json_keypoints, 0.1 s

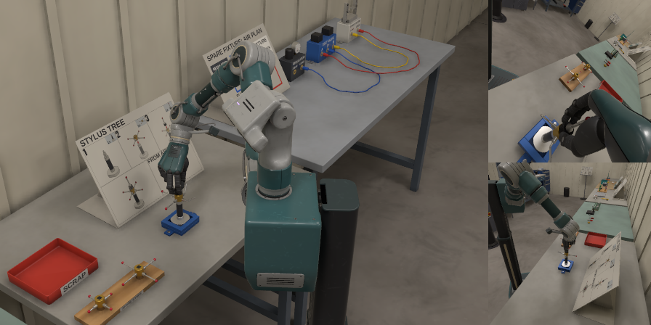R 330 -457 142, -1 0 -100, 29 96 0, 15, tips 16 31 124, 24 59 125, 6 63 125, -10 42 56, -22 41 51. Base. Camera 73 1217 1314, 3 -84 -54, -100 -4 1
{"arm": {"points": [332.0, -457.5, 262.4, 325.1, -473.9, 142.4, 335.3, -440.2, 142.4], "thumb": [15.5, 31.0, 124.1], "index": [23.9, 59.4, 124.8], "middle": [5.8, 62.9, 125.4], "ring": [-10.3, 42.0, 56.3], "little": [-21.7, 41.3, 51.0]}, "base": [0.0, 0.0, 0.000]}

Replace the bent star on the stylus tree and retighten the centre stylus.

{"arm": {"points": [332.7, -458.1, 262.5, 332.7, -467.5, 142.4, 328.3, -447.2, 142.6], "thumb": [15.6, 44.6, 120.1], "index": [22.8, 54.0, 123.1], "middle": [6.3, 55.1, 122.4], "ring": [-10.5, 42.1, 56.5], "little": [-21.0, 40.5, 51.6]}, "base": [-0.1, -0.1, 0.000]}
